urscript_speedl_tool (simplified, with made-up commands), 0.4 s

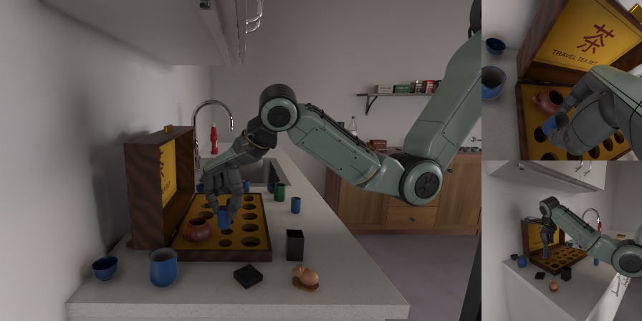R -40 241 529, 0 100 0, -78 0 63, 12, tips 20 34 148, 21 77 150, 8 54 76, -14 51 67. Base. Camera 354, 0 23 97, 100 0 0

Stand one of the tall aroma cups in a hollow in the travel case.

speedl(in_tool([-0.105, 0.075, 0.057, -0.01, 0.02, 0.00]), a=5)
rq_move(255)
set_thumb([0.000, 0.000, 0.000])
set_index([0.000, 0.000, 0.000])
set_middle([0.000, 0.000, 0.000])
set_ring([0.000, 0.000, 0.000])
set_base([0.000, 0.000, 0.000])
